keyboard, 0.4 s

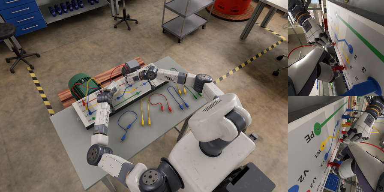R -96 975 850, -47 63 62, -80 -1 -60, 0, tips 15 37 123, 16 59 125, 7 45 63, -10 42 57, -22 42 51. L -205 968 768, -45 61 66, -81 4 -59, 1, tips 15 -37 124, 16 -59 125, 7 -45 63, -10 -43 56, -22 -42 50. Base. Camera 1043, 2 81 59, 100 -2 0

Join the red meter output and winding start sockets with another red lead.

R> d2 f15 w2 index 0 -2 -1 middle 1 0 -2 ring 0 1 -1 little 1 0 -1 L> a3 f15 s2 x1 thumb 3 -13 -8 index 3 13 -9
